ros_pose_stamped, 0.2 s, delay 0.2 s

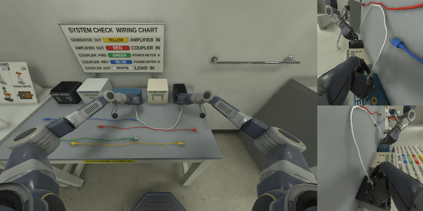R 687 -160 42, 70 1 -72, -2 100 0, 3, tips 17 33 107, 18 58 108, 6 46 62, -10 43 56, -22 42 50. L 683 160 42, 69 -1 -72, 2 100 0, 3, tips 17 -34 107, 18 -58 109, 6 -45 63, -10 -43 55, -22 -41 51. Base. Head 0 44. Camera 117 0 564, 72 0 -70, 0 -100 0
right_pose: {position: {x: 0.6873, y: -0.1601, z: 0.0415}, orientation: {x: -0.009, y: 0.926, z: 0.004, w: 0.377}}
right_gripper: {position: 0.0034}
right_thumb: {thumb_x: 0.0172, thumb_y: 0.0334, thumb_z: 0.1065}
right_index: {index_x: 0.0183, index_y: 0.0579, index_z: 0.1081}
right_middle: {middle_x: 0.0062, middle_y: 0.0457, middle_z: 0.0621}
right_ring: {ring_x: -0.0104, ring_y: 0.0430, ring_z: 0.0559}
right_little: {little_x: -0.0221, little_y: 0.0416, little_z: 0.0502}
left_pose: {position: {x: 0.6826, y: 0.1600, z: 0.0419}, orientation: {x: 0.009, y: 0.927, z: -0.002, w: 0.375}}
left_gripper: {position: 0.0029}
left_thumb: {thumb_x: 0.0173, thumb_y: -0.0335, thumb_z: 0.1066}
left_index: {index_x: 0.0182, index_y: -0.0579, index_z: 0.1086}
left_middle: {middle_x: 0.0063, middle_y: -0.0449, middle_z: 0.0626}
left_ring: {ring_x: -0.0099, ring_y: -0.0434, ring_z: 0.0554}
left_little: {little_x: -0.0219, little_y: -0.0415, little_z: 0.0507}
base: {forward: 0.0000, left: 0.0000, turn_left: 0.000}
head: {pan: 0.001, tilt: 0.767}

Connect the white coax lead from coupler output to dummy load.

right_pose: {position: {x: 0.6905, y: -0.1602, z: 0.0406}, orientation: {x: -0.009, y: 0.926, z: 0.004, w: 0.377}}
right_gripper: {position: 0.0000}
right_thumb: {thumb_x: 0.0181, thumb_y: 0.0426, thumb_z: 0.1025}
right_index: {index_x: 0.0203, index_y: 0.0480, index_z: 0.1021}
right_middle: {middle_x: 0.0063, middle_y: 0.0457, middle_z: 0.0620}
right_ring: {ring_x: -0.0106, ring_y: 0.0431, ring_z: 0.0558}
right_little: {little_x: -0.0217, little_y: 0.0417, little_z: 0.0501}
left_pose: {position: {x: 0.6849, y: 0.1601, z: 0.0400}, orientation: {x: 0.008, y: 0.927, z: -0.002, w: 0.375}}
left_gripper: {position: 0.0000}
left_thumb: {thumb_x: 0.0183, thumb_y: -0.0426, thumb_z: 0.1025}
left_index: {index_x: 0.0202, index_y: -0.0479, index_z: 0.1026}
left_middle: {middle_x: 0.0063, middle_y: -0.0447, middle_z: 0.0633}
left_ring: {ring_x: -0.0100, ring_y: -0.0437, ring_z: 0.0550}
left_little: {little_x: -0.0215, little_y: -0.0415, little_z: 0.0508}
base: {forward: -0.0001, left: 0.0001, turn_left: 0.000}
